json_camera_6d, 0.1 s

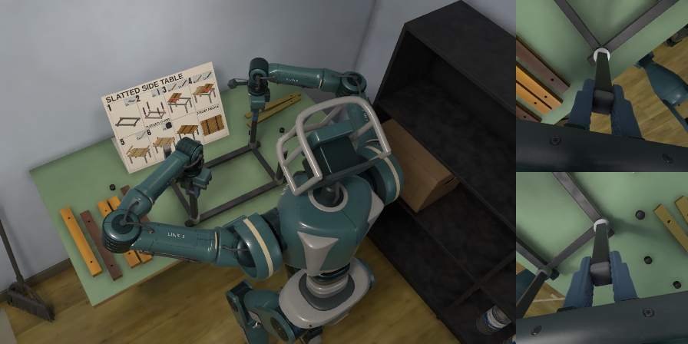R -11 -204 1634, -6 58 81, -9 -81 58, 20. L -202 62 1426, -7 58 81, 94 31 -15, 20. Base. Camera 1416, 7 -58 -81
{"right": {"position": [-0.011, -0.204, 1.634], "rotation": [-0.994, 0.037, -0.104, -0.090, -0.812, 0.577], "gripper": 0.020}, "left": {"position": [-0.202, 0.062, 1.426], "rotation": [0.341, -0.749, 0.568, 0.938, 0.315, -0.148], "gripper": 0.020}, "base": [0.000, 0.000, 0.000]}

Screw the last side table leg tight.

{"right": {"position": [-0.011, -0.203, 1.633], "rotation": [-0.909, -0.373, 0.186, 0.411, -0.727, 0.550], "gripper": 0.000}, "left": {"position": [-0.203, 0.062, 1.426], "rotation": [0.761, -0.494, 0.420, 0.645, 0.647, -0.408], "gripper": 0.000}, "base": [0.000, 0.000, 0.000]}
